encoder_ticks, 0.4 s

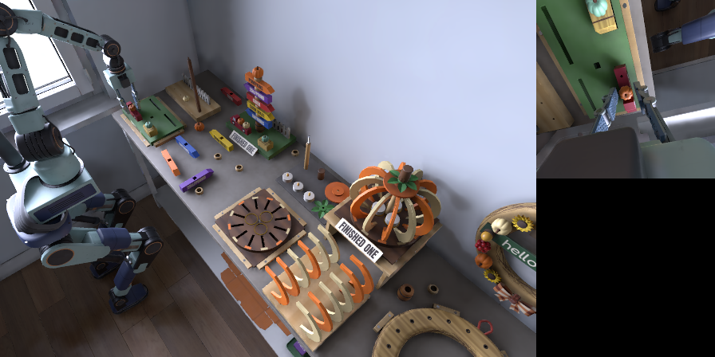R joints -72 25 -51 118 26 49 95, 388 199 72, 0 1 -100, -100 0 0, 38. Torso joints 219. Base. Camera 90 -1091 1053, 39 49 -78, 77 -64 -1
1233,2332,1469,3393,2349,2601,3132,38,219,0,0,2048

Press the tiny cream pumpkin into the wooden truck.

1215,2303,1444,3369,2312,2644,3160,38,219,0,0,2048
